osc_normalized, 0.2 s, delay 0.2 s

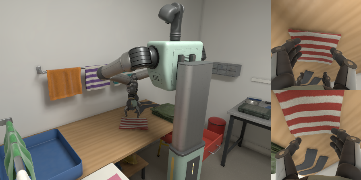R 566 -26 906, 2 2 -100, 58 82 2, 84, tips 0 -52 145, 23 50 147, 0 50 147, -23 50 147. L 445 60 911, -3 -3 -100, 58 82 -4, 84, tips 0 52 145, 23 -50 147, 0 -50 147, -23 -50 147. Base. Camera -672 730 1550, 81 -51 -30, -53 -85 1

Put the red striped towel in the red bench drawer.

[0.005, -0.013, -0.145, 0.000, 0.000, 0.000, -0.34, 0.000, 0.000, 0.000, 0.000, 0.000, 0.000, 0.000, 0.000, 0.000, 0.000, 0.000, 0.000, -0.001, -0.011, -0.149, 0.000, 0.003, -0.007, -0.34, 0.000, 0.000, 0.000, 0.000, 0.000, 0.000, 0.000, 0.000, 0.000, 0.000, 0.000, 0.000, 0.000, 0.000, 0.000]
